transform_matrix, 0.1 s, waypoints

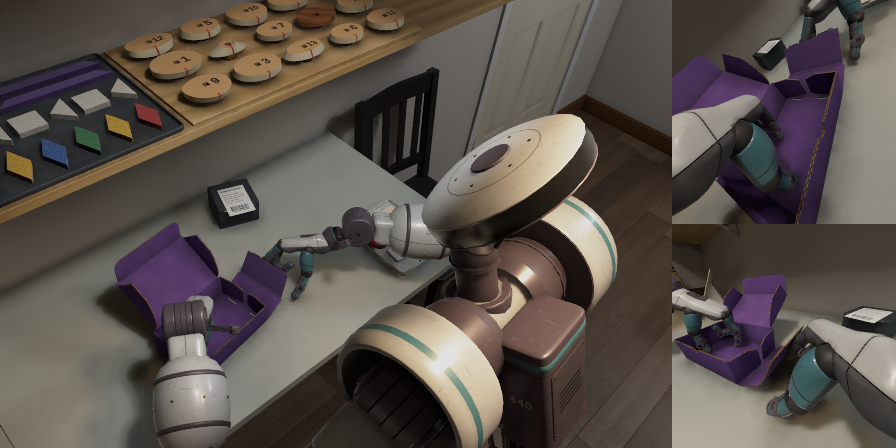R 612 -86 837, -6 64 -77, 93 31 18, 55, tips 22 7 154, 21 110 155, 8 54 92. L 622 154 823, 2 1 -100, -76 64 -1, 42, tips 21 -14 153, 22 -99 155, 9 -54 91. Base. Camera -151 662 2087, 45 -56 -69, -74 -67 7
right matrix: -0.357 0.932 -0.064 0.612 0.703 0.313 0.639 -0.086 0.615 0.183 -0.767 0.837; gripper: 0.055; thumb: 0.022 0.007 0.154; index: 0.021 0.110 0.155; middle: 0.008 0.054 0.092
left matrix: -0.645 -0.764 0.020 0.622 -0.764 0.645 0.009 0.154 -0.020 -0.009 -1.000 0.823; gripper: 0.042; thumb: 0.021 -0.014 0.153; index: 0.022 -0.099 0.155; middle: 0.009 -0.054 0.091
base: 0.000 0.000 0.000

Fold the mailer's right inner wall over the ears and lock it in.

right matrix: -0.366 0.928 -0.069 0.614 0.697 0.323 0.640 -0.085 0.617 0.186 -0.765 0.835; gripper: 0.060; thumb: 0.022 0.005 0.154; index: 0.022 0.117 0.154; middle: 0.009 0.054 0.093
left matrix: -0.641 -0.768 0.022 0.624 -0.768 0.641 0.008 0.155 -0.020 -0.012 -1.000 0.821; gripper: 0.049; thumb: 0.021 -0.011 0.153; index: 0.021 -0.105 0.155; middle: 0.009 -0.054 0.090
base: 0.000 0.000 -0.001
